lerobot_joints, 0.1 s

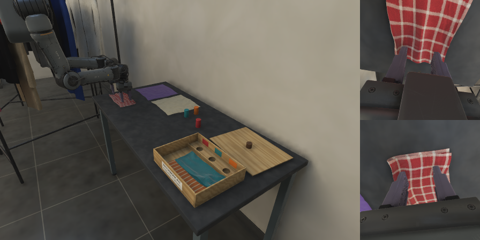R joints 7 -2 -22 83 -9 -88 -60, 445 -79 795, 3 0 -100, -100 -2 -3, 46. L joints 6 -1 -17 85 -23 -89 -48, 439 99 796, 3 0 -100, -100 -2 -3, 46. Torso joints 526. Base. Camera 16 -1452 1402, 47 74 -48, 85 -53 1
{"right_j1.pos": 6.8, "right_j2.pos": -1.7, "right_j3.pos": -21.8, "right_j4.pos": 82.9, "right_j5.pos": -9.5, "right_j6.pos": -88.3, "right_j7.pos": -60.0, "right_grip.pos": 49, "left_j1.pos": 5.6, "left_j2.pos": -0.6, "left_j3.pos": -17.3, "left_j4.pos": 84.8, "left_j5.pos": -22.9, "left_j6.pos": -88.6, "left_j7.pos": -48.4, "left_grip.pos": 49, "t1.pos": 525.8, "forward.pos": 0.0, "left.pos": 0.0, "turn_left.pos": 0.0}

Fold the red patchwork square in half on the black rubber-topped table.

{"right_j1.pos": 2.8, "right_j2.pos": 0.8, "right_j3.pos": -24.6, "right_j4.pos": 86.8, "right_j5.pos": -8.8, "right_j6.pos": -86.5, "right_j7.pos": -58.0, "right_grip.pos": 46, "left_j1.pos": 1.6, "left_j2.pos": 1.7, "left_j3.pos": -19.8, "left_j4.pos": 88.4, "left_j5.pos": -22.3, "left_j6.pos": -86.4, "left_j7.pos": -46.5, "left_grip.pos": 46, "t1.pos": 525.8, "forward.pos": 0.1, "left.pos": 0.0, "turn_left.pos": 0.0}
